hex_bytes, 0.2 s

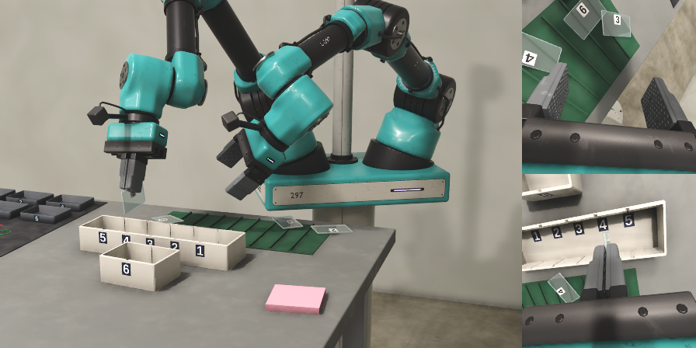R -225 336 1310, -10 90 -42, -93 7 37, 1. L -54 344 1412, -69 70 18, -21 -43 88, 84. Camera 445, 0 24 97, 100 0 0

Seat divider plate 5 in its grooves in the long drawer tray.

8788F28947688927B7FFF7DE8358BF89C6FD7871B5
